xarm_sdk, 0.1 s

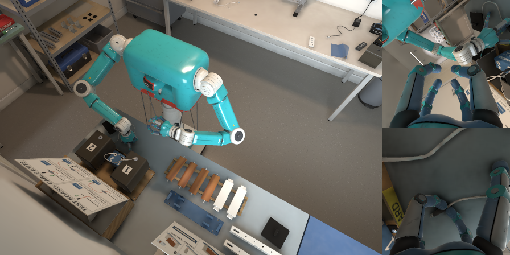R 351 -82 -2, 1 0 -100, -70 71 -1, 2, tips 0 -8 110, 94 0 110, 0 8 110, -93 0 111. L 290 84 285, 5 -99 -13, -20 12 -97, 29, tips 0 21 123, 22 0 123, 0 -21 123, -22 0 123. Base. Camera 773 596 1337, -46 -26 -85, -51 86 2
right.set_servo_cartesian([351.4, -82.0, -2.0, -179.7, 0.1, -135.6])
right.set_gripper_position(17)
right.move_thumb(0.0, -7.9, 109.8)
right.move_index(93.9, 0.0, 110.3)
right.move_middle(0.0, 7.9, 109.6)
right.move_ring(-92.9, 0.0, 111.5)
left.set_servo_cartesian([289.6, 84.2, 284.7, -97.6, -11.0, -175.8])
left.set_gripper_position(197)
left.move_thumb(0.0, 21.2, 122.7)
left.move_index(21.8, 0.0, 123.1)
left.move_middle(0.0, -21.4, 123.1)
left.move_ring(-22.0, 0.0, 123.3)
base.move(0.0, 0.0, 0.0)

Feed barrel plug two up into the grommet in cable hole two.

right.set_servo_cartesian([350.8, -82.0, -2.8, -179.6, -0.1, -135.6])
right.set_gripper_position(0)
right.move_thumb(0.0, -3.7, 107.2)
right.move_index(88.9, 0.0, 114.3)
right.move_middle(0.0, 1.0, 105.2)
right.move_ring(-86.4, 0.0, 116.5)
left.set_gripper_position(199)
left.move_thumb(0.0, 21.3, 122.6)
left.move_index(22.0, 0.0, 123.2)
left.move_middle(0.0, -22.1, 123.2)
left.move_ring(-22.7, 0.0, 123.2)
